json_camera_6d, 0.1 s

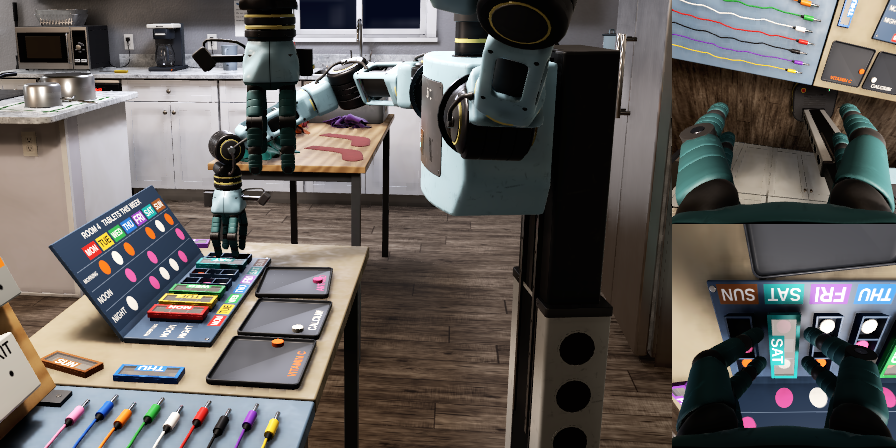R -230 51 1749, 0 97 26, -13 26 -96, 41, tips 19 -28 130, 19 28 131, -19 28 131, -19 -29 131. L -76 -87 975, 1 96 26, -4 -26 96, 112, tips 19 66 131, 19 -66 131, -19 -66 131, -19 66 131. Base. Camera 572, -1 -96 -26
{"right": {"position": [-0.230, 0.051, 1.749], "rotation": [0.991, 0.033, -0.129, -0.133, 0.258, -0.957], "gripper": 0.041, "thumb": [0.019, -0.028, 0.130], "index": [0.019, 0.028, 0.131], "middle": [-0.019, 0.028, 0.131], "ring": [-0.019, -0.029, 0.131]}, "left": {"position": [-0.076, -0.087, 0.975], "rotation": [-0.999, 0.019, -0.034, -0.038, -0.264, 0.964], "gripper": 0.112, "thumb": [0.019, 0.066, 0.131], "index": [0.019, -0.066, 0.131], "middle": [-0.019, -0.066, 0.131], "ring": [-0.019, 0.066, 0.131]}, "base": [0.000, 0.000, 0.000]}

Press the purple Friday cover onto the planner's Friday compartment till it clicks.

{"right": {"position": [-0.211, 0.040, 1.743], "rotation": [0.991, 0.028, -0.129, -0.132, 0.256, -0.958], "gripper": 0.042, "thumb": [0.019, -0.029, 0.130], "index": [0.019, 0.029, 0.131], "middle": [-0.019, 0.030, 0.131], "ring": [-0.019, -0.029, 0.131]}, "left": {"position": [-0.075, -0.087, 0.975], "rotation": [-0.999, 0.018, -0.034, -0.038, -0.265, 0.964], "gripper": 0.112, "thumb": [0.019, 0.066, 0.131], "index": [0.019, -0.066, 0.131], "middle": [-0.019, -0.066, 0.131], "ring": [-0.019, 0.066, 0.131]}, "base": [0.000, 0.000, 0.000]}
